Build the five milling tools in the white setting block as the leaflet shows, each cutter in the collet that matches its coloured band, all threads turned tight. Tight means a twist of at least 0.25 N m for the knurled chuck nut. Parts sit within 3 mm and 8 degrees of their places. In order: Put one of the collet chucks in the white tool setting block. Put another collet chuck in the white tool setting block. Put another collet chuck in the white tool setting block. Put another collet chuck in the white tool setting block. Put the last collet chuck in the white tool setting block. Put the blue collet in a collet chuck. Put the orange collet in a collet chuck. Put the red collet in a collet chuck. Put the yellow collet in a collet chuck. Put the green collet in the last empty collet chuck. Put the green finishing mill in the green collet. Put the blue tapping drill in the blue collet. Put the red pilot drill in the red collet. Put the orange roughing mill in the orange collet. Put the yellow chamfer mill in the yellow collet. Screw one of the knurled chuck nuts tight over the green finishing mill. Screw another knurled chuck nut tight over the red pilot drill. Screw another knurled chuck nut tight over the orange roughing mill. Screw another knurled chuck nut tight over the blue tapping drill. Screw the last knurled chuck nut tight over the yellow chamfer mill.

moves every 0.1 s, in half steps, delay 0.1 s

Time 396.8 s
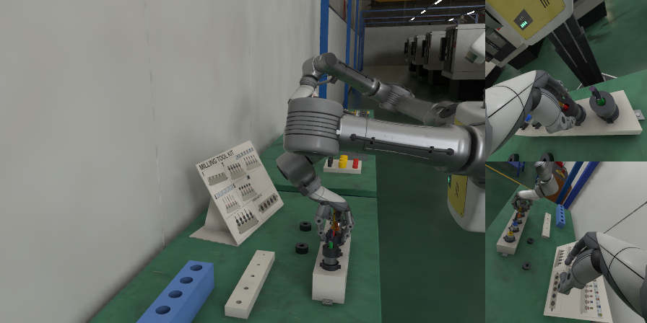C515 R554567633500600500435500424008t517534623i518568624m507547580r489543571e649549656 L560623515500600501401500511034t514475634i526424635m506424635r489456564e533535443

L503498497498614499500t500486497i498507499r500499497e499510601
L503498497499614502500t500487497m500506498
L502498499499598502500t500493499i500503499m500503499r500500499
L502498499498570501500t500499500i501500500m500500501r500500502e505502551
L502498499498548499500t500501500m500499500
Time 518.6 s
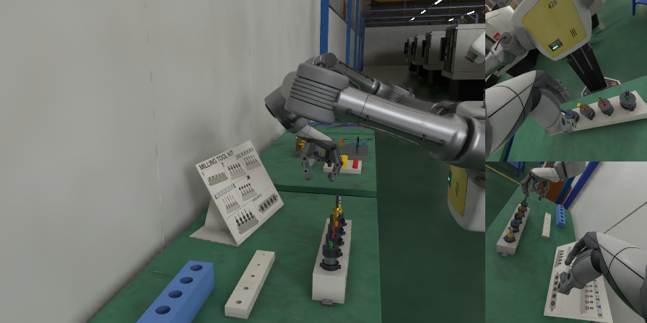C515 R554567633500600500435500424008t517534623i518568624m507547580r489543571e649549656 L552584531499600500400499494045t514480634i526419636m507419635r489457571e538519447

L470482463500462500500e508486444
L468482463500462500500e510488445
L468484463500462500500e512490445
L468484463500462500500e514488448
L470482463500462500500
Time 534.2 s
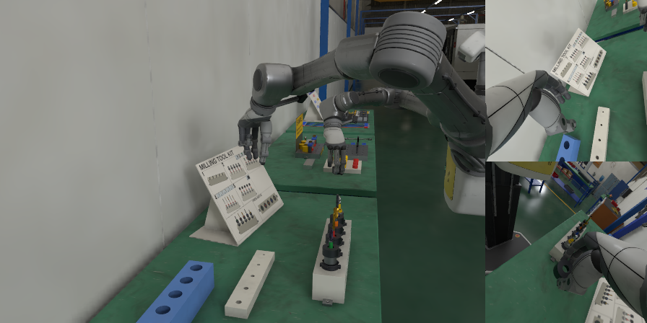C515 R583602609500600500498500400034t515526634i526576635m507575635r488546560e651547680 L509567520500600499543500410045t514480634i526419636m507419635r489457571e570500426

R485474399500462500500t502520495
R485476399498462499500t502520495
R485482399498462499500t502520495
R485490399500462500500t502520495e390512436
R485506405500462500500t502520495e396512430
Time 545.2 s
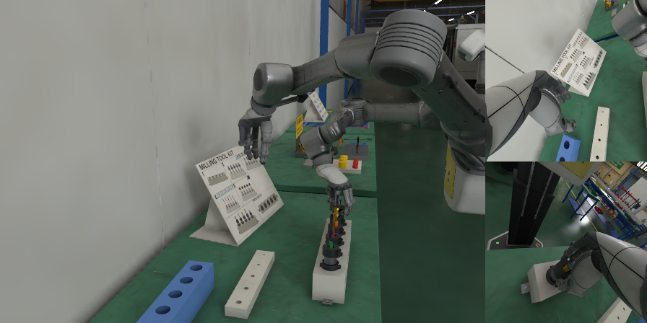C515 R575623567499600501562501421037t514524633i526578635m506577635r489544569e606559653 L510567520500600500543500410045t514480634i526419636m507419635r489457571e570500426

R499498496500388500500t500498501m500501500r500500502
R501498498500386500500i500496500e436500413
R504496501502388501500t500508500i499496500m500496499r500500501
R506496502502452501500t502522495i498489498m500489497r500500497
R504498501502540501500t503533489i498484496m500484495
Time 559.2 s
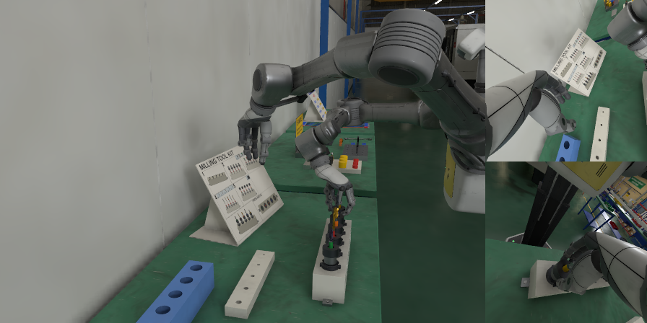C515 R575623566500600501554501416036t514524635i527577636m507576635r489546563e607557655 L509567520500600500543500410045t514480634i526419636m507419635r489457571e570500426

R504498501498460501500t500500499i500501500m500501500r500499501e476506473
R501498498498404501500t500499500i500502500m500501500
R499498496500388500500t500500501i499498500r500499506e432502418
R502500499501386498500t500507499i499495499m500497499r500499507
R504498501502390501500t501516497i499490498m500492498r500500504
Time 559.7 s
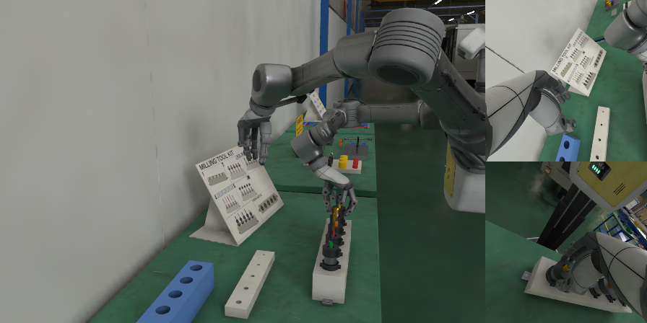C515 R575624566500600499596500471038t514524635i526578636m507578635r489544568e596558641 L509567520500600500543500410045t514480634i526419636m507419635r489457571e570500426

R504496501502452501500t502522494i499487497m500489497r500501497
R504496501502540501500t501518495i499489497m500491497r500500497e513498520
R503498505502594501500t501517496i498490498m499492498r500500497
R503498505500610500500t501512498i499492499m499494499r500501497e555494576
R503496503500614500500t500506499i500497499m500498499r500501499
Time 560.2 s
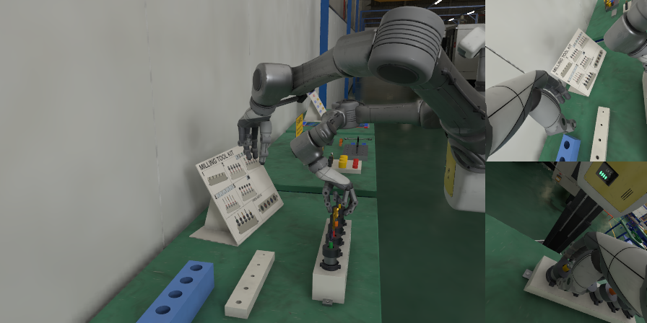C515 R575624566500600501583500444034t514526634i526576636m506575635r489544565e600558647 L509567520500600500543500410045t514480634i526419636m507419635r489457571e570499426

R504496501500612500500t500501500i501500500m501500500r500500501
R504498501498548501500t500500499i500501500m501501500
R506498502498460501500i500501500m500501500e479504478
R502498499498406499500t500500499i500501500m500501500
R499498496500388500500i499498500r500499505
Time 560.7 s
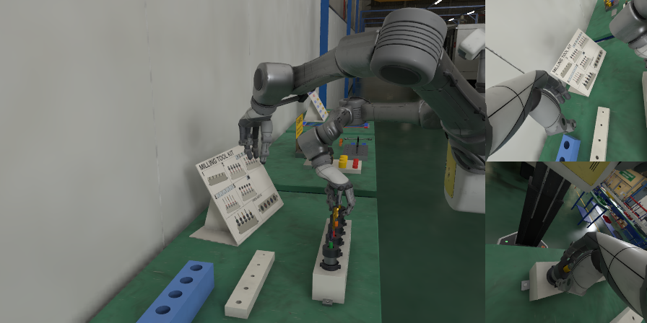C515 R575623567500600500576500435038t514524634i527578636m507577635r489544566e602558650 L510567520500600500543500410045t514480634i526419636m507419635r489457571e570499426

R502498499500386500500t500505499i499496499m500497499e437502416
R504498501502390501500t501516497i498490498m499492498r500500501
R504498501502452501500t502526494i498485497m499487496r500500497
R503498503502540501500t502527492i498484496m499488496e513500520
R503498505502594501500t502525493r500500497
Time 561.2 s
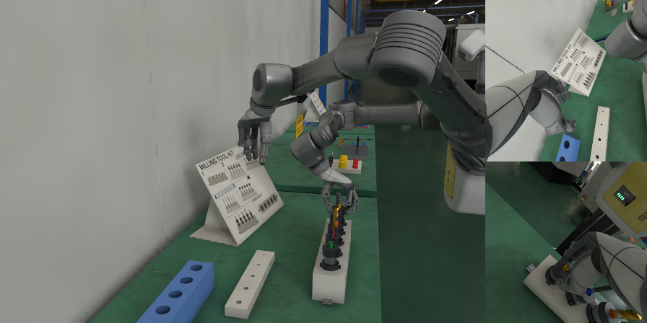C515 R575623566500600500598500480033t515526633i526577636m506574635r489544567e594558639 L509567519500600500543500410045t514480634i526419636m507419635r489457571e570500426

R503498505500610500500t501520494i499488497m500491497r500500497e557498577
R503498503500614500500t500509498i500495499m500496499r500500499
R503498503500612500500t500500499i500501500m501500500r500500502e569488578
R506498502498548499500t500499500m500501500
R506498502498460499500i500501500m500501500
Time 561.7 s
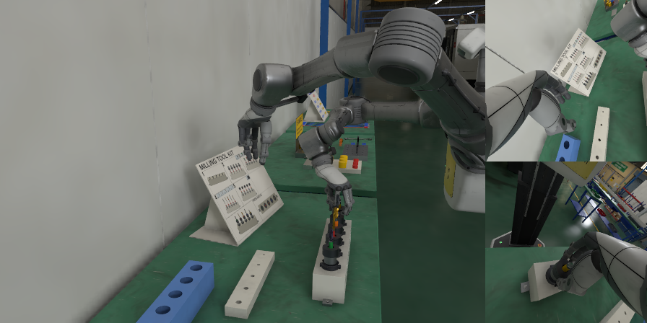C515 R575623566500600501551501414036t514524633i526578636m507575635r489544567e608557656 L510567520500600500543500410045t514480634i526419636m507419635r489457571e570500426

R502498499498404499500i500501500m500501500e441512433
R501498498500388500500t500499501i500499500r500500504
R502500499500386500500t500502500e437498416
R504500501502388501500t501512498i499492499m500494499r500500501
R504496501502452501500t502523494i499487497m500489497r500500497
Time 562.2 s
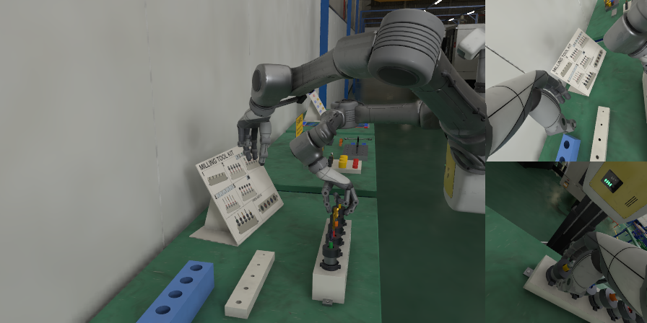C515 R575624566500600499600500490036t514525634i526578636m506577635r489544571e593558637 L509567520500600500543500410045t514480634i526419636m507419635r489457571e570500426

R504496501502540501500t502525493i498486497m500487496
R503498505502596501500t501520495i498489497m500491497r500500497e542500562
R503498505500612500500t501518496r500500497
R505498503500614500500t500508498i500495499m500496499r500500499e566494581
R505498503500612500500t500500499i501500500m501500500r500500502
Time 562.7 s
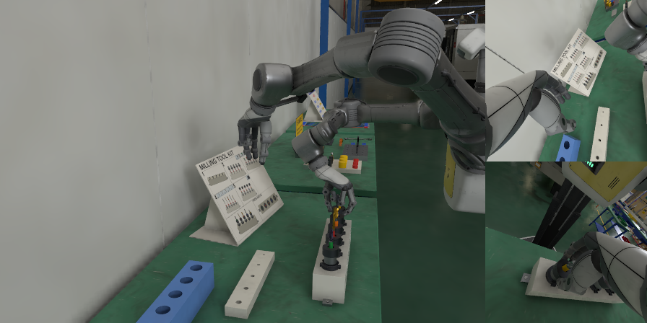C515 R574623566500600501570501428033t514526634i526576635m506574635r489544566e603557651 L509567520500600500543500410045t514480634i526419636m507419635r489457571e570499426

R506498502498548499500t500500499i501501500m500501500
R506498502498460501500t500500499i500501500m500501500e477508476
R502498501498404499500t500501500i500501500m500501500
R501498498500388500500t500499501i499499500r500500503e432504418
R501498496500386500500t500501501m500499500
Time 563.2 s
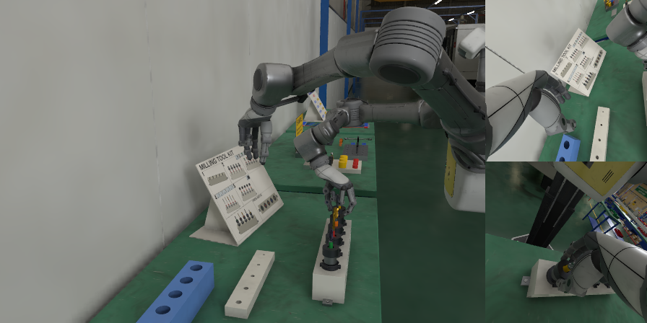C515 R575623566500600500588500452038t514524633i526578635m506577635r489544569e599558645 L509567520500600500543500410045t514480634i526419636m507419635r489457571e570499426

R504498499502388501500t501513498i498492499m500493498r500500501e444496415
R504496501502452501500t502525494i498486497m500487496r500500497
R503498503502540501500t502527492i498484496m500487496
R503498505502596501500t502524493r500500497e542504562
R503498505500612500500t501519495i499489498m500492498r500500497
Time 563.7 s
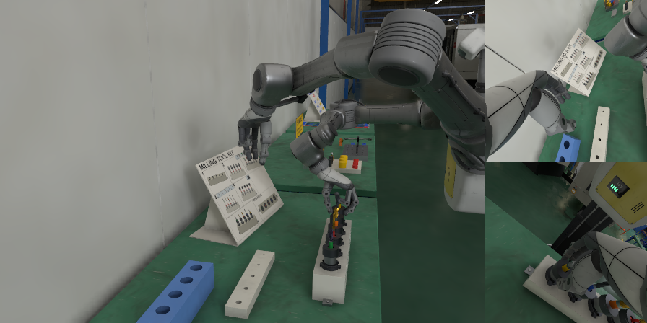C515 R575623566500600501593501462033t515526634i525577635m507573635r489544568e597558643 L509567520500600500543500410045t514480634i526419636m507419635r489457571e570499427

R503498505500614500500t500509498i500495499m500496499r500500499e566494581
R505498503500612500500t500499500i500501500m500501500r500500502
R506498502498548499500
R506498502498460499500i500501500m500501500e475504475
R502500501498404499500t500500499i500501500
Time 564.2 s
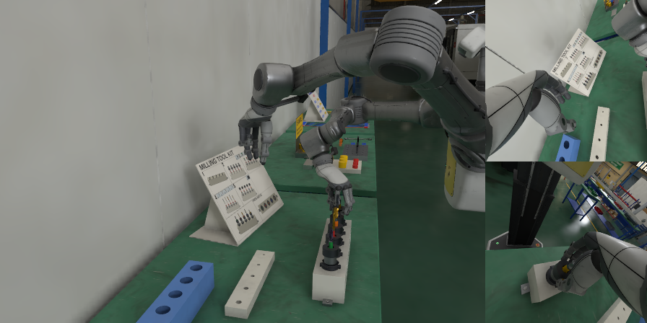C515 R575623567500600500562500421037t514523634i526578635m506576635r489544569e605557653 L510567520500600500543500410045t514480634i526419636m507419635r489457571e570499426

R501498498500388500500t500501500i500499500m500501500r500500503e434508419
R502498499500386500500t500502500m500499500
R504498501502390501500t501512499i499494499m500495499r500500501e444494415
R504498501502452501500t502522495i499488498m500490497r500500497
R502498501502540501500t502526493i498486497m500488496
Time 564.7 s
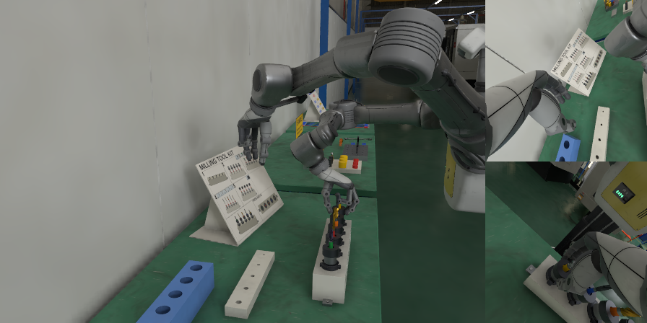C515 R575623566500600500600500495034t515526634i526578636m506575635r489544570e593558636 L509567520500600500543500410045t514480634i526419636m507419635r489457571e570500426

R503498503502596501500t502522494i499487497m500490497r500500497e543504565
R505498505500612500500t501514497i499491498m500493498r500500497
R503498503500614500500t500506498i500496499m500497499r500500499e566496581
R504498501500612500500t500501500i500501500m500501500r500500502
R504498501498550501500t500500499e531490533
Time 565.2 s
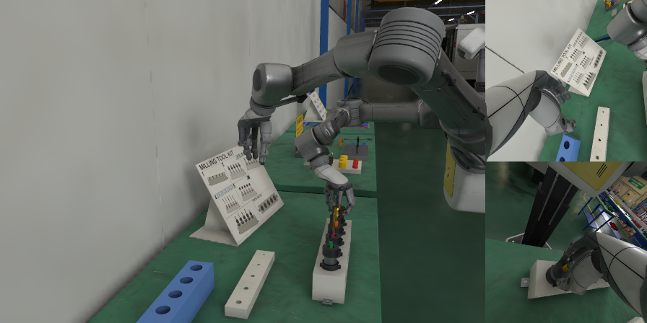C515 R574623566500600502554501416035t514525634i527577635m506575635r489544567e607557655 L509567520500600500543500410045t514480634i526419636m507419635r489457571e570499426

R504498501498460501500t500501500i500502500m500501500
R502498499500404500500t500501500m500501500
R501498496501390498500t500499500i499499500r500500503e434512419
R502498499500388500500t500502500
R504498501500386500500t501512498i499494499m500495499r500499500e445496418
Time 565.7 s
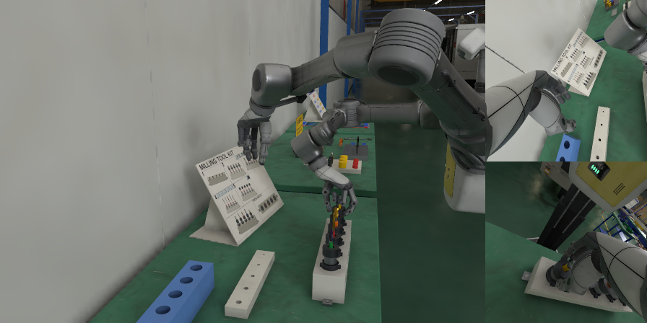C515 R574623566500600499595500470038t514524634i526579636m506577635r489544571e596558641 L509567520500600500543500410045t514480634i526419636m507419635r489457571e570499426

R506498502502418501500t502521495i499488498m500490497r500500497
R504498501502464501500t502526493i499487497m500488496
Rt502523494m500490497r500500497
Rt501515496i499492498m500494498r500500497
Rt501513497i499493499r500500497
